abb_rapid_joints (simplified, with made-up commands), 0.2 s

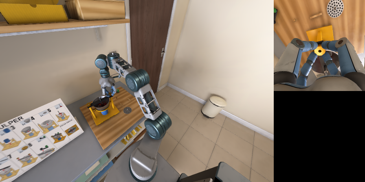R joints 73 -71 32 58 -54 90 -64, 534 -114 209, 0 0 -100, -43 90 0, 24, tips 0 -19 158, 21 0 157, 0 23 158, -22 0 157. Torso joints 581. Base. Camera 1 105 701, 54 -52 -66, -70 -72 0
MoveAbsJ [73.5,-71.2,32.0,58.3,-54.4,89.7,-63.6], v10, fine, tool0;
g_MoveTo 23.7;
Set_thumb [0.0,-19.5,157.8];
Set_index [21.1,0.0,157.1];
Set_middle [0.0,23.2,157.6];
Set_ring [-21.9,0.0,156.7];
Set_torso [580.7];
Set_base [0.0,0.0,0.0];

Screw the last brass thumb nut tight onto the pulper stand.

MoveAbsJ [77.7,-76.9,32.0,58.3,-42.6,89.5,-44.3], v150, fine, tool0;
g_MoveTo 8.7;
Set_thumb [0.0,-11.3,153.8];
Set_index [9.4,2.0,151.9];
Set_middle [-1.0,10.2,151.6];
Set_ring [-9.8,2.0,150.9];
